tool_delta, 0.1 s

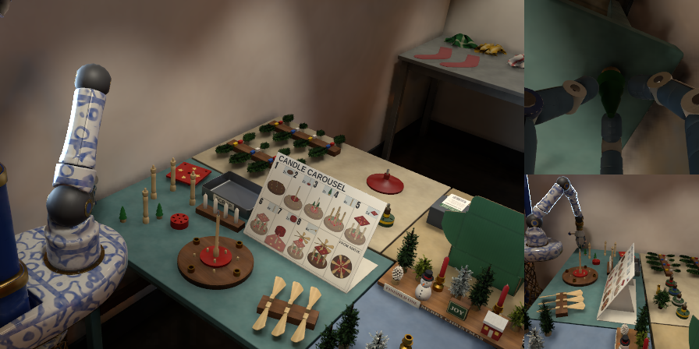R -499 1149 1644, 0 100 0, -68 0 73, 28, tips 0 -20 146, 20 12 146, -20 11 146. Base. Camera 1937, 4 51 86, 100 -9 0

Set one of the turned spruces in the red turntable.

R500499503500500500491t500505500i497499500m503499500
